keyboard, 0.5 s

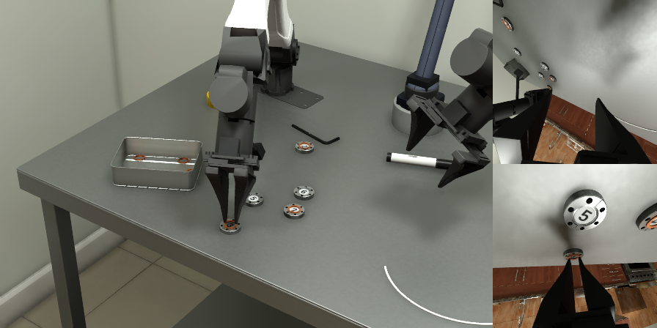R -27 749 1051, -10 79 -60, 99 0 -17, 14. L 279 673 1082, -64 77 -4, 54 40 -74, 75. Camera 771, 0 53 85, 100 0 0

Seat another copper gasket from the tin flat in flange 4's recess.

R> a15 r33 w34 i6 q1 l1 z14
